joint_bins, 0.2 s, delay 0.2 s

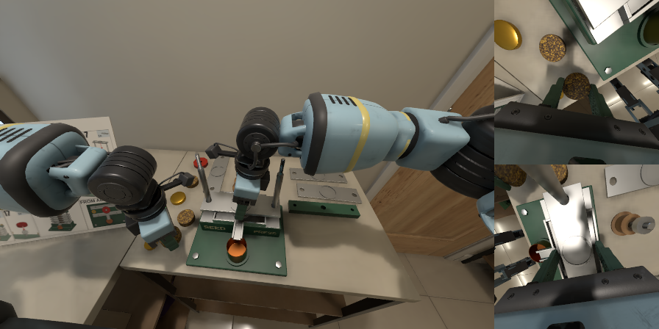R joints 126 13 -95 99 -81 76 -4, 447 44 96, 0 17 -99, 100 -1 0, 68. L joints 136 53 -111 135 93 -77 29, 363 209 58, 0 0 -100, -77 -63 0, 46. Torso joints 399. Base. Head 5 42. Camera 200 7 450, 74 7 -67, 9 -100 0

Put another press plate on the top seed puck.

133 125 134 113 136 137 117 159 139 110 135 128 144 128 143 101 128 128 128 128 128 128
